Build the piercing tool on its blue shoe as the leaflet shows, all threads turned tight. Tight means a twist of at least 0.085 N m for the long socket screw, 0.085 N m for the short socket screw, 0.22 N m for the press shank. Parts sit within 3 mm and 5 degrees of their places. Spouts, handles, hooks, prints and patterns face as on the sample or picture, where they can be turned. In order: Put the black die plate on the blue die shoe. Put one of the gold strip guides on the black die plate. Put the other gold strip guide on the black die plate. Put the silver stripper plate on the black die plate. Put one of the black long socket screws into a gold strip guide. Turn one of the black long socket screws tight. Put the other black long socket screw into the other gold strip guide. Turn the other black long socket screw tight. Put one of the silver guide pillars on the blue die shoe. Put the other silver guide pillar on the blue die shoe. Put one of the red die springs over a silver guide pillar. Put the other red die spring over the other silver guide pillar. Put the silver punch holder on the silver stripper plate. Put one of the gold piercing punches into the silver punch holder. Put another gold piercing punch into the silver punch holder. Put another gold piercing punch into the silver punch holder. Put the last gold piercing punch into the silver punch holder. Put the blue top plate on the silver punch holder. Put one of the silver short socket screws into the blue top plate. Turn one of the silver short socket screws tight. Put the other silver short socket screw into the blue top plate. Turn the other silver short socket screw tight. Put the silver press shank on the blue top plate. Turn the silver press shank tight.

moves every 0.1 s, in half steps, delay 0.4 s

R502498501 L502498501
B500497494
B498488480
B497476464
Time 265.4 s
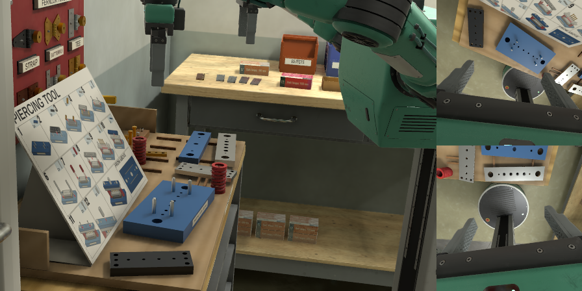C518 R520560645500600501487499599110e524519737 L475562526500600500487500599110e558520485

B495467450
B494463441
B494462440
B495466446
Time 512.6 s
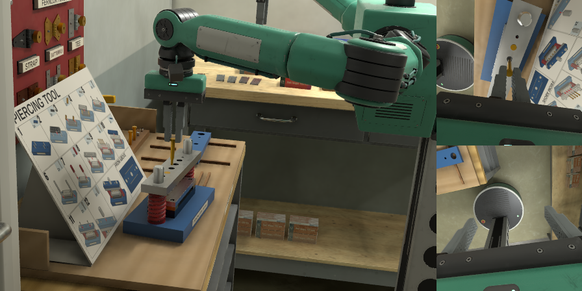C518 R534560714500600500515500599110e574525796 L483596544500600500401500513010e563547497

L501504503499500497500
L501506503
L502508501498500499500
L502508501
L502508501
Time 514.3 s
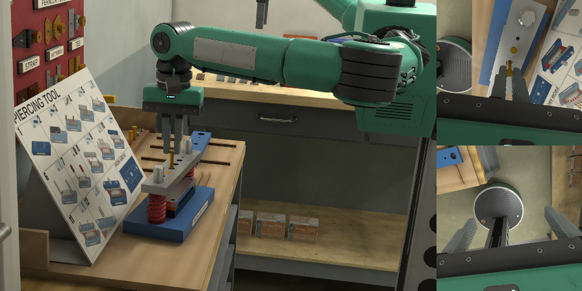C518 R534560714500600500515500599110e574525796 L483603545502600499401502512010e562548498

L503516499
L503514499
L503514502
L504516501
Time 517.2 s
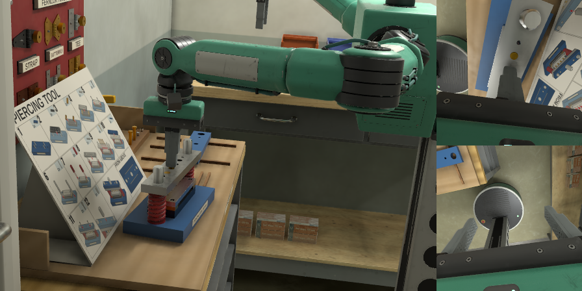C518 R534560714500600500515500599110e574525796 L483610544500600500401500513000e563550497

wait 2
L504508501
L504504501
L504492501
L503482502
L498470518500494500500
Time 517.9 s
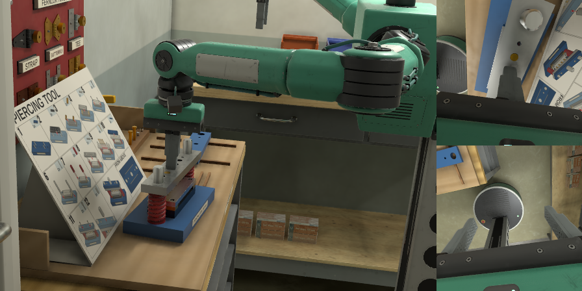C518 R534560715500600500515500599110e574525796 L483611544499600500401499513000e563550497

L491468538500488500510e470472516
L482474565500486500508
L474484589500486500511
L470494601500486500500
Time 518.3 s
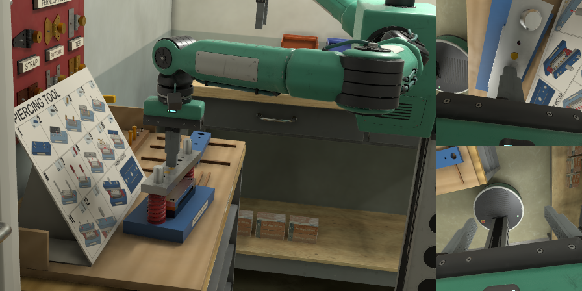C518 R534560714500600500515500599110e574525796 L482608546500600500401500511000e562549497

L468498604500486500508
L470502605500488500500e422466561
L471502603500488500504
L469504602499488502500
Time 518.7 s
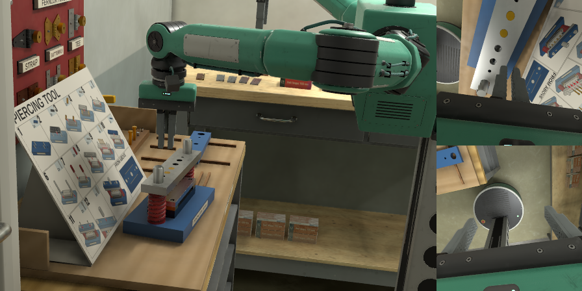C518 R534560714500600500515500599110e574525796 L477604563500600500400500500011e549542505

L468506604501488503504
L468508604502488501500
L469508602500488500500e435490584
L469510602500488500500e439490589
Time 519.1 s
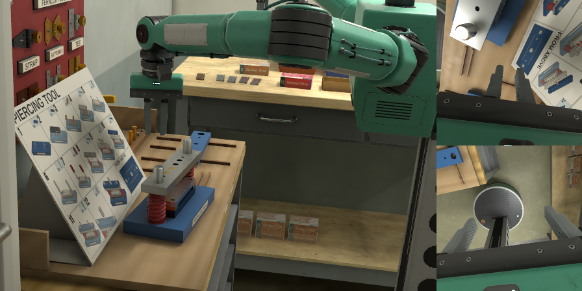C518 R534560715500600500515500599110e574525796 L469605586501600499400501490020e532536519

L469510602502488501500e444500590
L470512601502488501500e450504592
L470514601501488503503
L469516600501488503500
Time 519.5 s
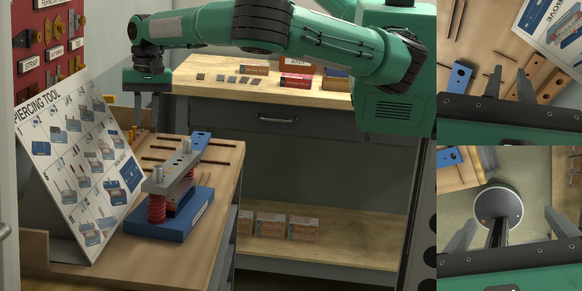C518 R534560715500600500515500599110e574525796 L461607609501600499402501481024e518534538

L470520598502486501500
L475526582500486500500
L482530563500488500500
L489528534502490501500
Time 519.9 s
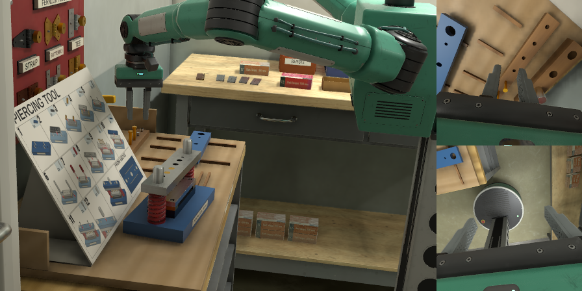C518 R534560715500600500515500599110e574525796 L454611632500600500404500471027e508535558

L497524512501494503500
L500514500
L502504497
hold
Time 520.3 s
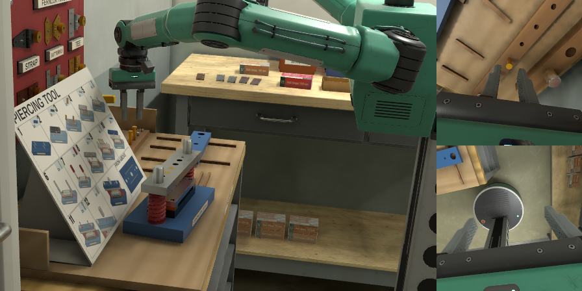C518 R534560715500600500515500599110e574525796 L450618646501600500407501462027e503540573

hold
hold
hold
L501498496
L502498494
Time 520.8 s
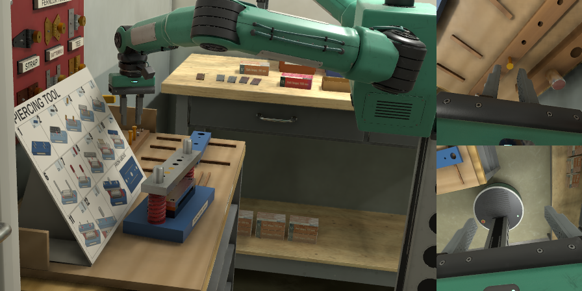C518 R534560715500600500515500599110e574525796 L449620647500600500408500462027e502541574

hold
hold
hold
L501506498
L501516498501498498500
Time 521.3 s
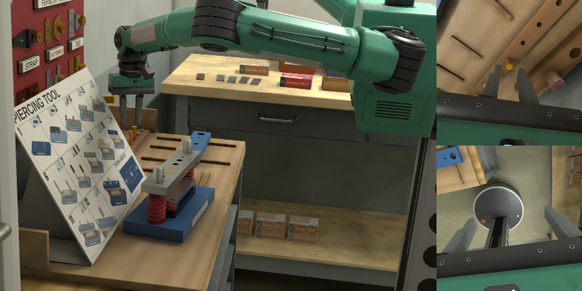C518 R534560715500600500515500599110e574525796 L449620646500600500408500462027e503541573

L503526499
L503530499
L501524498
L501516498
hold
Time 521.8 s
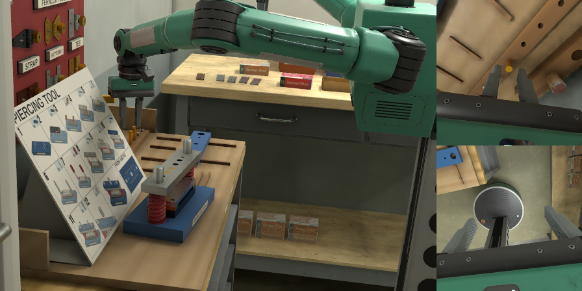C518 R534560715500600500515500599110e574525796 L449623646501600500408501461027e502543573

hold
L503498499502500501473
hold
hold
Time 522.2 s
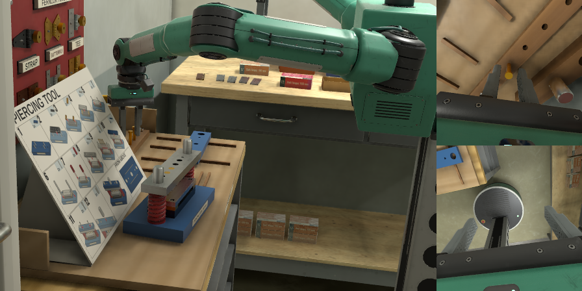C518 R534560715500600500515500599110e574525796 L449628646501600500408501461027e502545574

hold
hold
hold
L502494497
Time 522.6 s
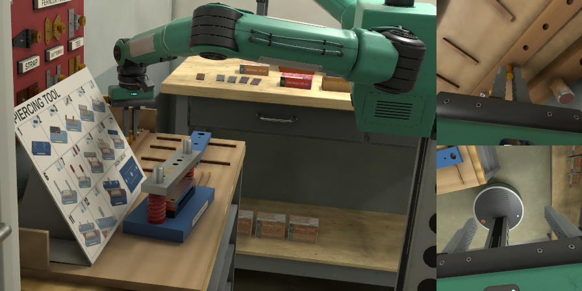C518 R534560715500600500515500599110e574525796 L449628646500600500408501461010e502545573

L502490497499500502500
L504486498498500503500
L506482499496500509500
L509480501494500513500e503476507
L511478502494500513500e502474511
L506478499500500500500
L499476497507500483500
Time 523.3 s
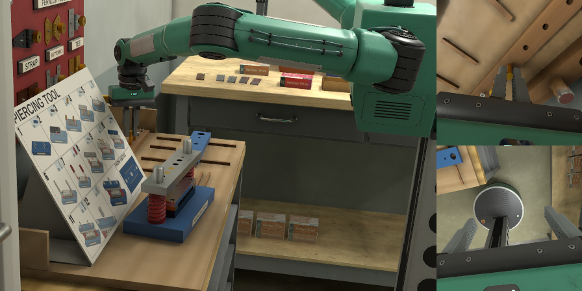C518 R534560715500600500515500599110e574525796 L449627646499600500408499461010e502544573

L493476496511500473500
L489476495511500476500
L491476496506500492500
L497476498499500509500
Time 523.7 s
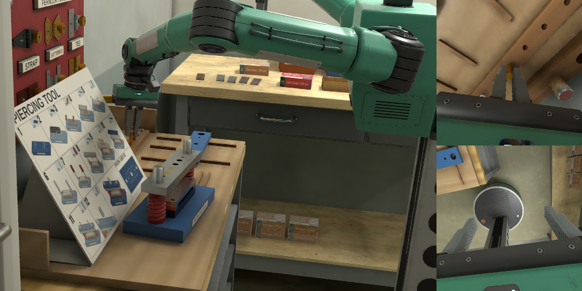C518 R534560715500600500515500599110e575525796 L450627646496600498408496461010e502543573

L503476499496500517500
L504476501494500515500
L504476501496500509500
hold
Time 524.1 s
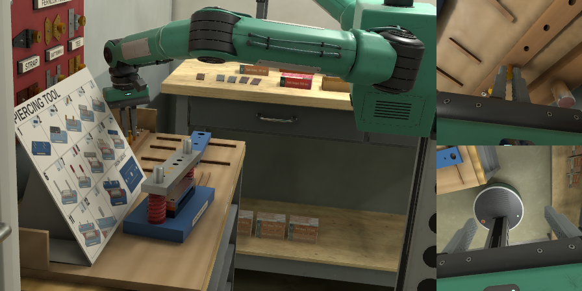C518 R534560715500600500515500599110e575525796 L449627646509600503408510462010e502546574

hold
L508478503497500512500
L512478503493500522500
L506476502498500506500
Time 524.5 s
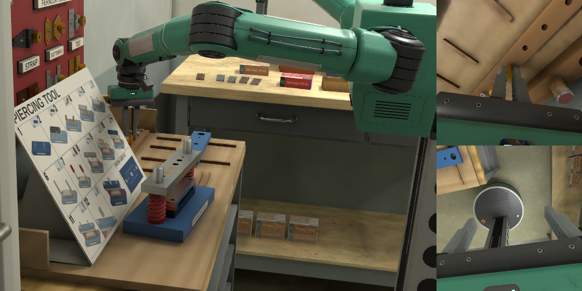C518 R534560715500600500515500599110e575525796 L449627646501600500408501461010e502544573

L501476498507500483500
L493476496511500473500
L489476495511498476500
L493476496506498492500
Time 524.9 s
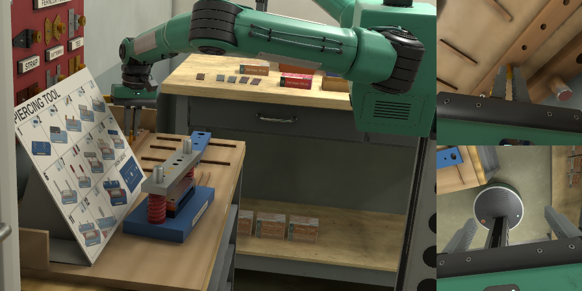C518 R533560715500600500515500599110e575525796 L450627646492600497408491462010e502542573

L498476499499500509500
L503476499496500517500
L504476501494500515500
L506476499496500509500
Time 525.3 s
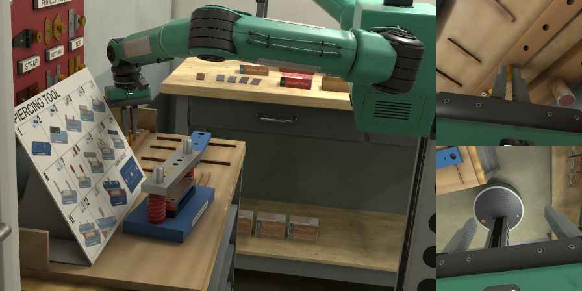C518 R534560715500600500515500599110e575525796 L449627646511599504408511462010e502547574

hold
hold
hold
L511478502497498512500
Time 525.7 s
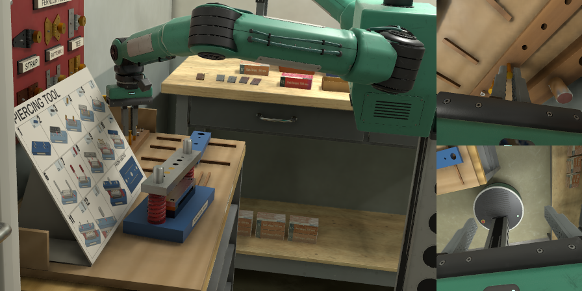C518 R534560715500600500515500599110e575525796 L449627646501600500408501462010e502544573

L514480505493498522500e503468509
L509480501498500503500
L499500494505500482500
L488510492510500471500
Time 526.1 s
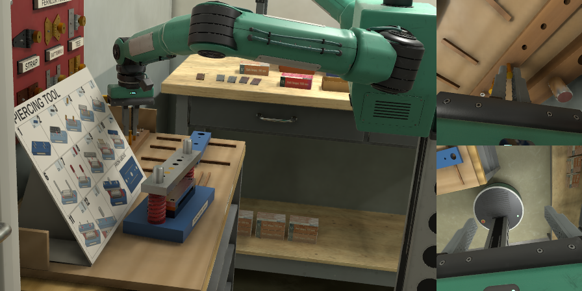C518 R533560715500600500515500599110e575525796 L449627646497600499408497461010e502543573

L488510492511500473500
L499508494504500491500
L508498498497500508500
L512494501495500514500
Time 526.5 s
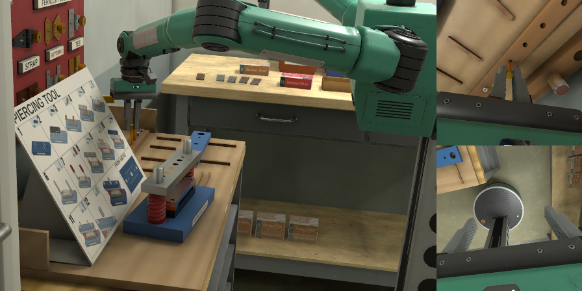C518 R534560715500600500515500599110e574525796 L449623646504600502408504461010e502543574

L510496500494500513500
L506500499
hold
hold
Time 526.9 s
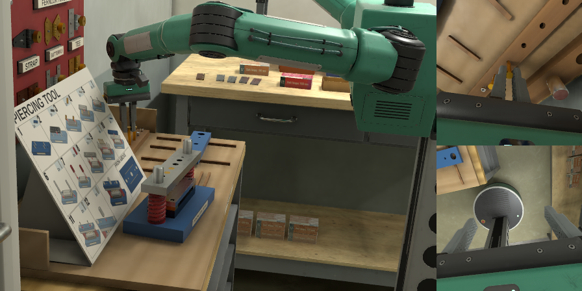C518 R534560715500600500515500599110e574525796 L449624646503600502408504461010e502544573

hold
L503484499
L503470495
L508458484
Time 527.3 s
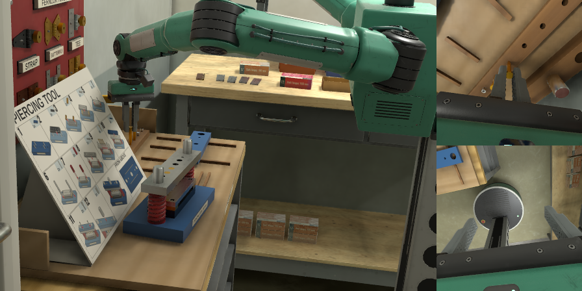C518 R534560715500600500515500599110e574525796 L449624646501600500408501461010e502543574

L515454467
L522450443
L531452419e527464429
L534456407e535468417
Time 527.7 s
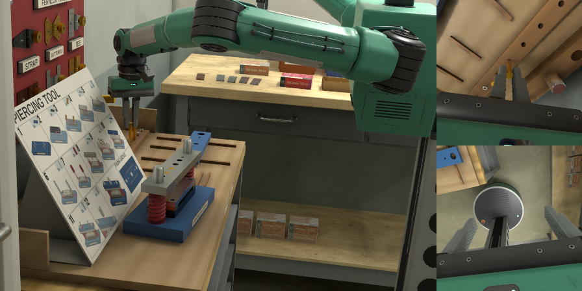C518 R534560715500600500515500599110e574525796 L450619645501600500408501461010e503540572

L536460404
L536466404
L535468403
L536470401
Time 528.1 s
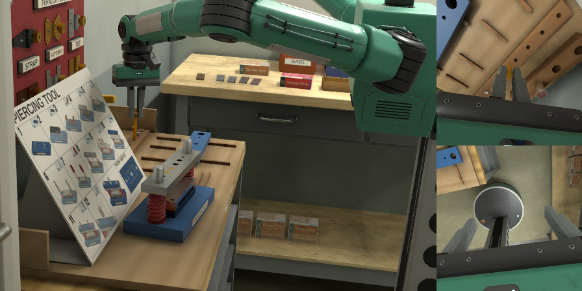C518 R534560715500600500515500599110e574525796 L456609629500600501408501461010e509532555

L537470402
L537472402e558498426
L537474402e564498427
L537474402
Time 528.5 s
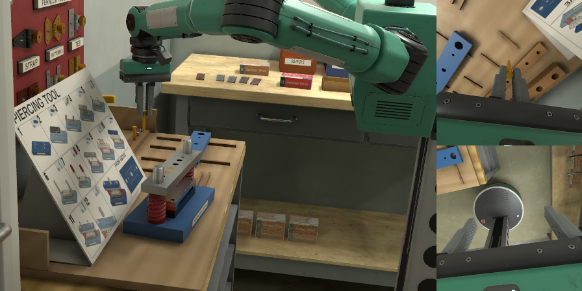C518 R534560715500600500515500599110e574525796 L463602608500600501408501461010e520531535

L537476402
L537480402
L539482400
L537486402
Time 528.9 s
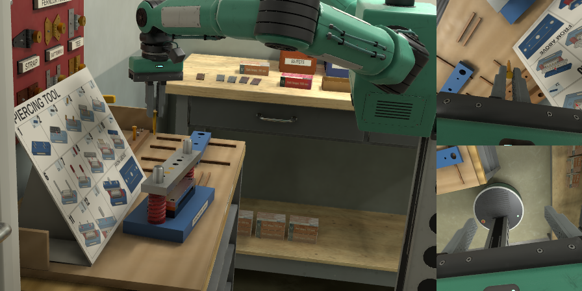C518 R534560715500600500515500599110e574525796 L471596586500600501408501461010e535531518

L536492408
L530504424
L522512443
L512520467e523512487
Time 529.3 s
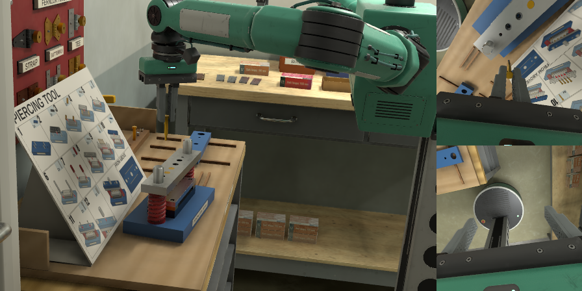C518 R534560714500600500515500599110e574525796 L479593564501600501408501461010e551538504

L507522490e508504496
L503512499e500498500
hold
L502498501499500502500
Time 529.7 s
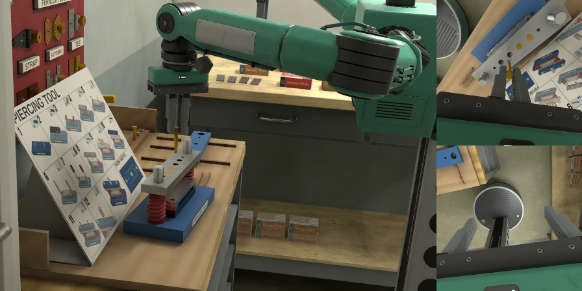C518 R534560714500600500515500599110e574525796 L484596550501600501408501461010e561544498

L503498502
hold
hold
hold
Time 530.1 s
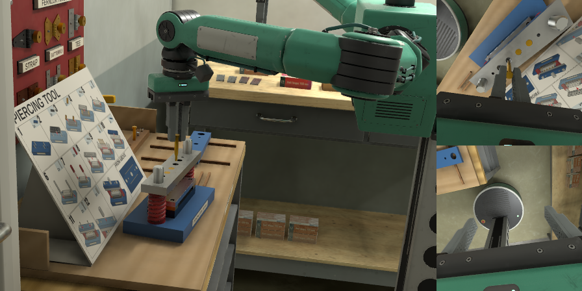C518 R534560714500600500515500599110e574525796 L484598550501600500408501461010e561544498

L501496503
L502496504
hold
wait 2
L501500503
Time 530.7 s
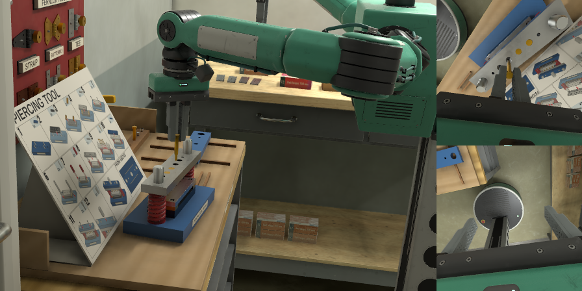C518 R534560714500600500515500599110e574525796 L484598551500600500408500461010e561544498

L501504503
L501506503497500501500
L502506501
L502508501
L503508502
L503508502
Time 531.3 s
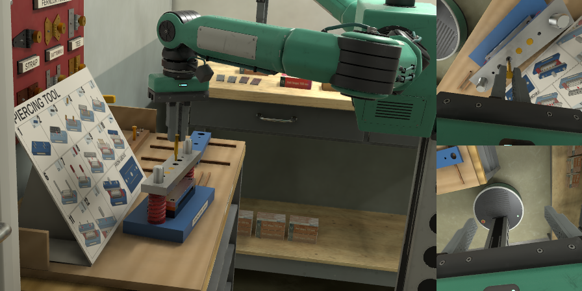C518 R534560714500600500515500599110e574525796 L484599551500600500408500461010e561544498

L503508499
L503508499
L502508501
L502510501
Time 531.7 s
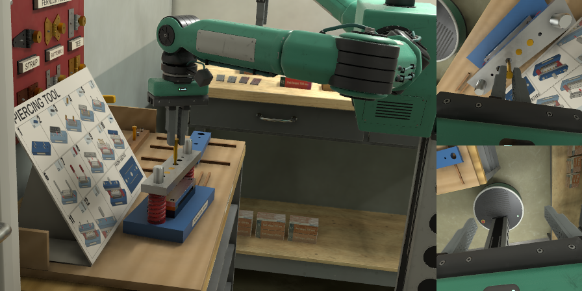C518 R534560714500600500515500599110e574525796 L484601551500600499408500461010e560545498

L502514501
L502516501
L502518501
L502518501
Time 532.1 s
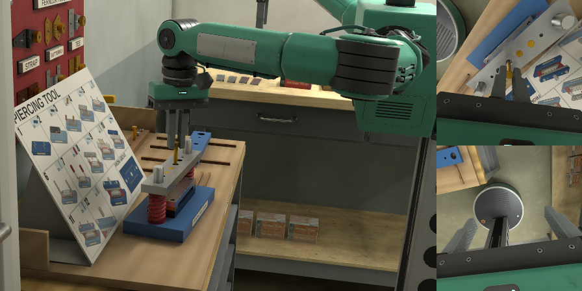C518 R534560714500600500515500599110e574525796 L484602551500600499408499461010e560545498

L503518499
L503518499
L502518501
L502518501
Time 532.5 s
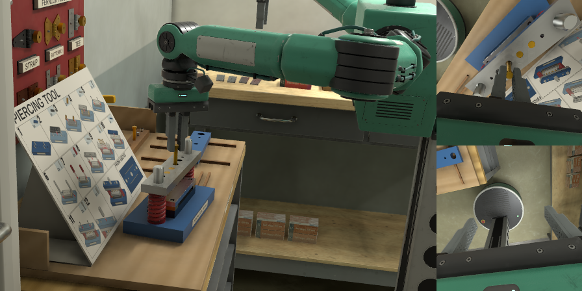C518 R534560715500600500515500599110e574525796 L484604551500600498408499461010e560545498

L502518501
L503518499
L503518499
L502516501
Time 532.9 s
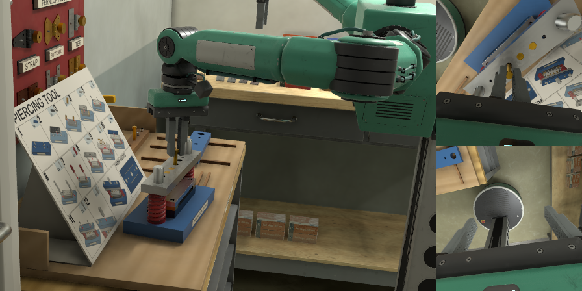C518 R534560715500600500515500599110e574525796 L484606551500600498408499461010e560546498

hold
hold
L502504501500500500510
L502498501500500500508
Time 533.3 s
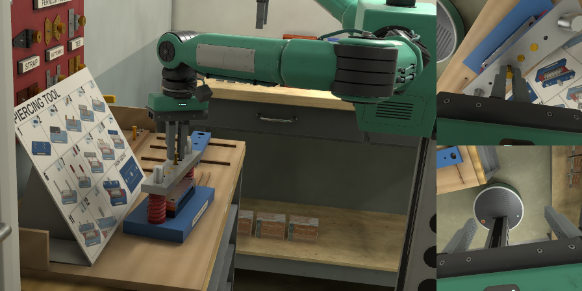C518 R534560715500600500515500599110e574525796 L484608551500600499408499461010e560546498

L502492501
L504484501500500500482
L504486501
hold
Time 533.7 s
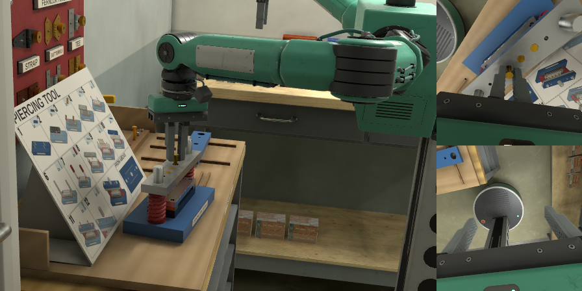C518 R534560714500600500515500599110e574525796 L484609551500600498408500461018e560546498

hold
hold
L503498502
L504502501
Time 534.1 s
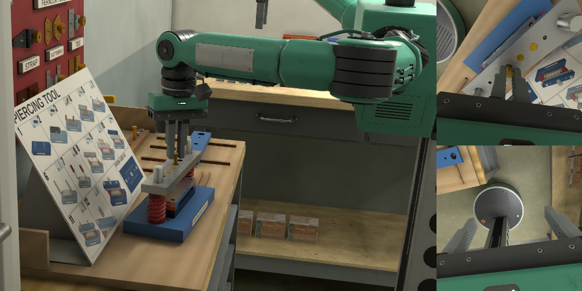C518 R534560714500600500515500599110e574525796 L484607551501600498408500461010e560546498

L504504501
L504508501
L504514501
L504518501
L503520499
L503520499
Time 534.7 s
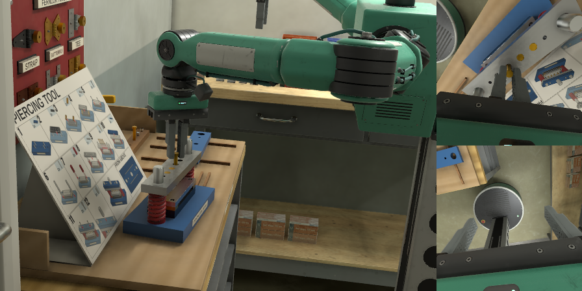C518 R534560714500600500515500599110e574525796 L484607551500600498408499461010e560546498

L503518499
L504516498
L504514498
hold
